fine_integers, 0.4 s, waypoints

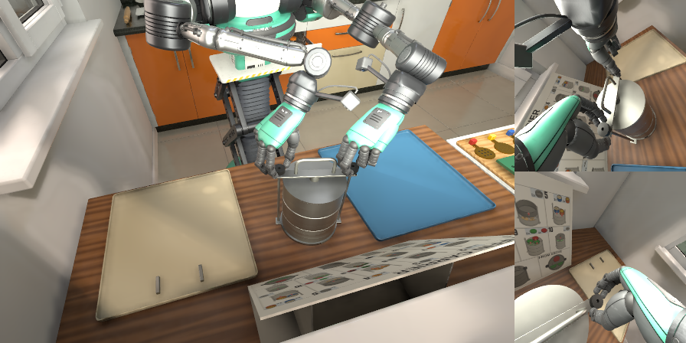R 594 -148 208, 0 0 -100, 28 -96 0, 25, tips 15 25 125, 24 65 126, 6 65 125, -10 42 58, -21 41 53. L 651 4 210, 1 0 -100, -28 96 0, 25, tips 15 -25 124, 24 -65 126, 6 -66 126, -10 -41 58, -22 -42 52. Base. Camera 987 -325 624, -68 22 -70, 35 94 -5
59355,-14813,20808,31099,4430,-67,2460,1540,2519,12450,2415,6506,12561,604,6451,12536,-969,4194,5792,-2139,4104,5253,65053,373,20981,-4411,31046,-55,2509,1482,-2519,12441,2425,-6490,12564,611,-6566,12615,-981,-4121,5758,-2170,-4162,5222,0,0,0

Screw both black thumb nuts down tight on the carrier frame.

59355,-14813,20808,26006,17561,-44,3442,1539,2116,12450,2416,7095,12565,603,7145,12531,-967,4039,6136,-2050,3884,5601,64981,426,21015,-4680,31006,-39,3446,1486,-2169,12440,2323,-7139,12563,611,-7162,12514,-980,-4020,6369,-2132,-3960,5560,25,-8,8
